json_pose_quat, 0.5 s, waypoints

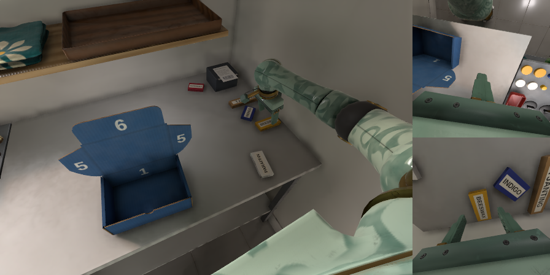R 517 -511 66, -1 -26 -97, 100 -5 0, 71. L 451 283 255, 4 -15 -99, 13 98 -15, 0. Base. Camera 136 -36 621, 55 -29 -78, -47 -88 0
{"right": {"position": [0.517, -0.511, 0.066], "rotation": [0.089, 0.720, 0.682, -0.094], "gripper": 0.071}, "left": {"position": [0.451, 0.283, 0.255], "rotation": [0.023, 0.061, 0.995, -0.075], "gripper": 0.000}, "base": [0.000, 0.000, 0.000]}

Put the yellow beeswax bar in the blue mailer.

{"right": {"position": [0.515, -0.528, 0.018], "rotation": [0.087, 0.726, 0.676, -0.091]}, "left": {"rotation": [0.024, 0.064, 0.995, -0.076]}, "base": [0.000, 0.000, -0.001]}
